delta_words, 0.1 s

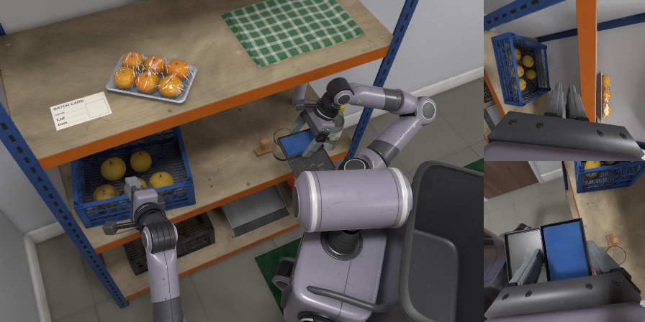R 210 1070 808, -41 89 -18, -35 2 94, 85. L -248 936 565, -46 34 82, 12 -89 44, 12. Camera 1428, 2 82 57, 100 -3 0

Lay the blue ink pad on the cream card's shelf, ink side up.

R left 2 up 9 near 7 tipnear 1 ccw 1 close 5 L right 0
